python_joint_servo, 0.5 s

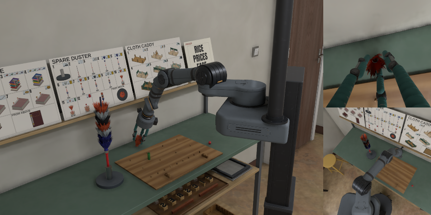R joints -7 35 95 51 15 7 129, 734 -242 52, 43 -19 -88, 4 -97 23, 44. Torso joints 990. Base. Camera -136 1270 888, 40 -85 -35, -91 -41 -4
arm.servo_j([-0.125, 0.609, 1.662, 0.886, 0.260, 0.130, 2.249])
arm.gripper.move(0.044)
torso.move(0.990)
base.move(0.000, 0.000, 0.000)

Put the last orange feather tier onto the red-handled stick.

arm.servo_j([-0.386, 0.940, 1.603, 0.939, 0.476, 0.152, 1.962])
arm.gripper.move(0.038)
